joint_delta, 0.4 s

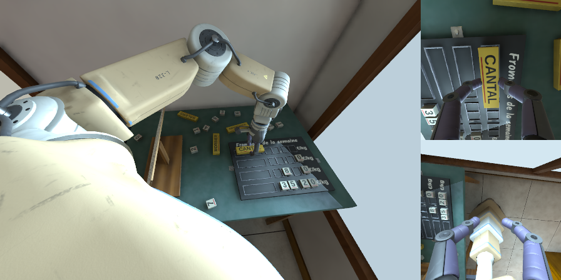R joints 142 41 -126 120 -73 32 -68, 334 -309 1126, 0 -1 -100, -65 -76 1, 40, tips 0 -29 146, 0 28 147. L joints 97 2 -125 66 -60 19 23, 461 138 912, 0 0 -100, 70 71 0, 25, tips 0 20 145, 0 -22 146. Torso joints 570. Base. Head 40 52. Camera 76 47 1432, 47 39 -79, 64 -77 0

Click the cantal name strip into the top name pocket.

R500500500500500500500499t500500500i500500500 L500503500501501499499485t500469483i500546472 B500500500
